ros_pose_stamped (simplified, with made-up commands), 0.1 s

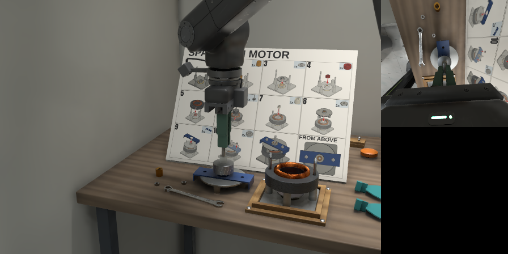R 336 402 100, 0 0 -100, 100 1 0, 7. Base. Camera -423 157 383, 88 37 -30, 38 -92 -2
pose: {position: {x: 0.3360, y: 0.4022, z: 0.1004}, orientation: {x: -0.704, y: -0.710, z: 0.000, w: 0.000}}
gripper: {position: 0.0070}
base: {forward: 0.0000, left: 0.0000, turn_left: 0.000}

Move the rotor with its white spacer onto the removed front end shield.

pose: {position: {x: 0.3357, y: 0.4021, z: 0.0979}, orientation: {x: -0.704, y: -0.710, z: 0.000, w: 0.000}}
gripper: {position: 0.0240}
